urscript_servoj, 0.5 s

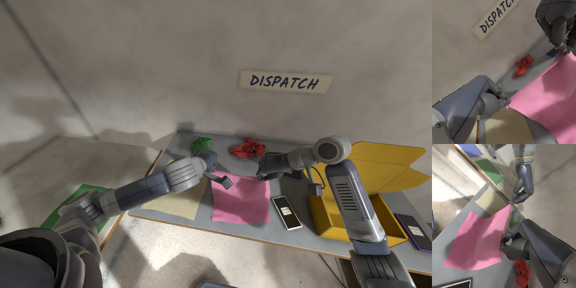R joints 36 47 -47 100 67 -95 -47, 474 -104 212, 17 0 -98, 13 99 3, 0, tips 14 48 122, 17 59 124, 7 45 63, -10 43 56, -22 42 51. L joints 44 55 -83 122 18 -85 52, 477 97 213, 25 0 -97, -96 17 -24, 0, tips 13 -50 123, 22 -50 126, 3 -51 128, -13 -47 122, -28 -49 109. Torso joints 616. Base. Head 10 42. Camera 116 15 683, 73 13 -67, 17 -98 0
servoj([0.6244, 0.8264, -0.8249, 1.7451, 1.1704, -1.6508, -0.8117]) # right
rq_move(255) # right
set_thumb([0.014, 0.048, 0.122]) # right
set_index([0.017, 0.059, 0.124]) # right
set_middle([0.007, 0.045, 0.063]) # right
set_ring([-0.010, 0.043, 0.056]) # right
set_little([-0.022, 0.042, 0.051]) # right
servoj([0.7666, 0.9623, -1.4503, 2.1346, 0.3144, -1.4876, 0.9121]) # left
rq_move(255) # left
set_thumb([0.013, -0.050, 0.123]) # left
set_index([0.022, -0.050, 0.126]) # left
set_middle([0.003, -0.051, 0.128]) # left
set_ring([-0.013, -0.047, 0.122]) # left
set_little([-0.028, -0.049, 0.109]) # left
set_torso([0.616])
set_base([0.000, 0.000, 0.0000])
set_head([0.1747, 0.7346])

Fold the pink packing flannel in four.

servoj([0.5968, 0.8562, -0.8150, 1.6620, 1.1808, -1.6335, -0.8527]) # right
set_thumb([0.021, 0.085, 0.097]) # right
set_index([0.024, 0.021, 0.101]) # right
set_ring([-0.011, 0.043, 0.055]) # right
set_little([-0.021, 0.042, 0.050]) # right
servoj([0.7451, 0.9667, -1.4325, 2.0738, 0.3356, -1.4580, 0.8943]) # left
set_thumb([0.022, -0.090, 0.097]) # left
set_index([0.018, -0.024, 0.112]) # left
set_middle([0.005, -0.034, 0.118]) # left
set_ring([-0.013, -0.048, 0.122]) # left
set_little([-0.028, -0.050, 0.109]) # left
